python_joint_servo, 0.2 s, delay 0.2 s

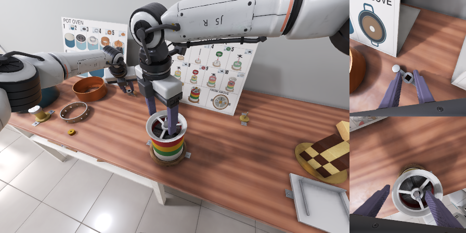R joints 113 0 -106 81 -65 79 -58, 434 56 952, 0 0 -100, -73 -68 0, 93. L joints 91 17 -119 39 -84 51 -139, 746 276 829, 44 11 -89, 25 -97 0, 31. Torso joints 320. Base. Camera 149 3 1287, 67 3 -74, 4 -100 0
right.servo_j([1.967, 0.008, -1.852, 1.410, -1.128, 1.381, -1.017])
right.gripper.move(0.093)
left.servo_j([1.587, 0.304, -2.078, 0.678, -1.469, 0.893, -2.433])
left.gripper.move(0.031)
torso.move(0.320)
base.move(0.000, 0.000, 0.000)

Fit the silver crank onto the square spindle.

right.servo_j([1.985, 0.015, -1.835, 1.407, -1.115, 1.406, -1.030])
left.servo_j([1.617, 0.319, -2.080, 0.718, -1.475, 0.909, -2.414])
left.gripper.move(0.023)
